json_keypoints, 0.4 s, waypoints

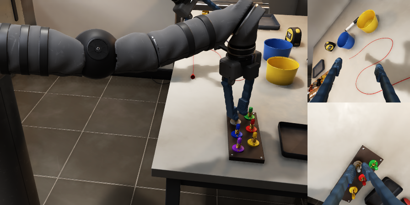R 674 87 46, 8 4 -100, 67 74 8, 16. L 584 456 135, 69 27 -67, -38 -65 -65, 90. Camera 624 -707 547, -18 83 -53, 98 22 1
{"right": {"points": [664.5, 82.1, 165.9, 661.9, 73.7, 44.9, 686.2, 100.6, 47.9]}, "left": {"points": [500.8, 423.9, 215.1, 562.8, 420.2, 98.7, 604.8, 491.7, 170.4]}}

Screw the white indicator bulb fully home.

{"right": {"points": [663.9, 81.9, 166.7, 678.5, 69.5, 46.8, 668.3, 104.4, 47.5]}, "left": {"points": [500.8, 423.9, 215.3, 562.8, 420.2, 98.9, 604.8, 491.7, 170.6]}}
